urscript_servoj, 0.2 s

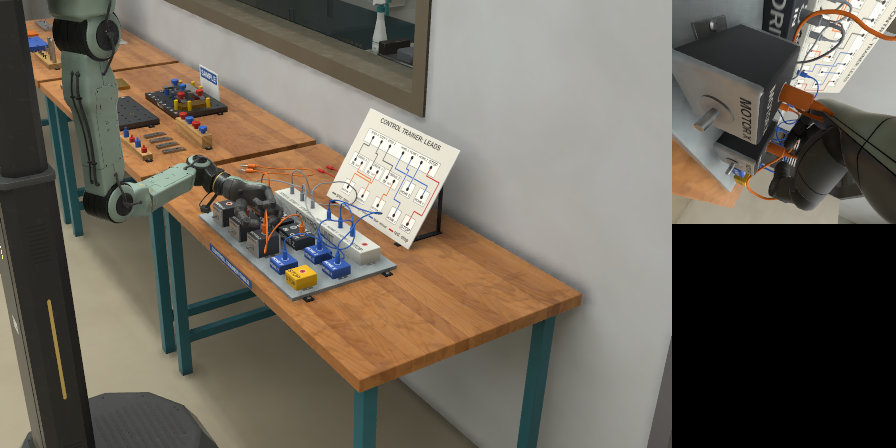R joints -28 -5 94 -74 -88 11, 470 -63 98, -14 -93 -33, 99 -14 -2, 12, tips 22 34 129, 23 78 130, 8 53 88, -13 48 80. Torso joints 681. Base. Camera -433 -1843 1078, 48 76 -44, 85 -53 1
servoj([-0.4959, -0.0876, 1.6439, -1.2937, -1.5369, 0.1914])
rq_move(228)
set_thumb([0.022, 0.034, 0.129])
set_index([0.023, 0.078, 0.130])
set_middle([0.008, 0.053, 0.088])
set_ring([-0.013, 0.048, 0.080])
set_torso([0.681])
set_base([0.000, 0.000, 0.0000])

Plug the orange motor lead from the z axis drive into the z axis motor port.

servoj([-0.5042, -0.0828, 1.6453, -1.3058, -1.5473, 0.1774])
rq_move(223)
set_thumb([0.022, 0.033, 0.129])
set_index([0.023, 0.080, 0.131])
set_middle([0.008, 0.053, 0.089])
set_ring([-0.013, 0.048, 0.079])
